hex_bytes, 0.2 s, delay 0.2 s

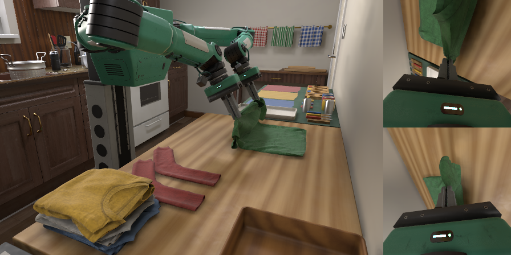R 143 234 826, 44 87 -21, -79 49 38, 3. L 267 236 1085, 43 88 -20, -80 48 37, 3. Base. Camera 352, 0 32 95, 100 1 0

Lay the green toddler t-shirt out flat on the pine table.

7FF94E83A8337FB802FFF7F794083F8348027FEFD7800800800
